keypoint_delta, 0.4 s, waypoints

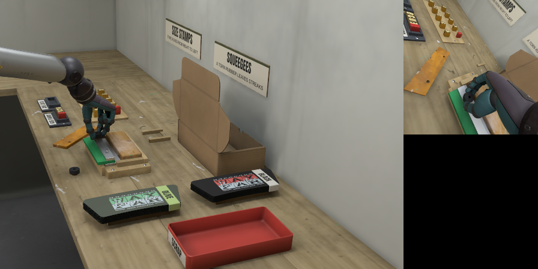R -283 567 1399, 0 100 -2, 52 2 85, 20, tips 15 28 124, 24 63 125, 7 64 125, -10 40 60, -21 40 54. Base. Camera 631, 1 37 93, 100 -4 0

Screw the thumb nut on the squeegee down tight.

R500501500497501527502500476t502513496i499495498m499495498r500501497l500500498 B500500500
